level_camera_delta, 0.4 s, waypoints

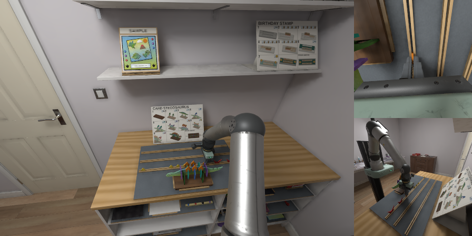R 187 735 596, 0 100 0, -12 0 99, 3. Base. Camera 1603, 0 55 84, 100 0 0

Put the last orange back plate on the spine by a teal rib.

R499476500500500500497 B500500500
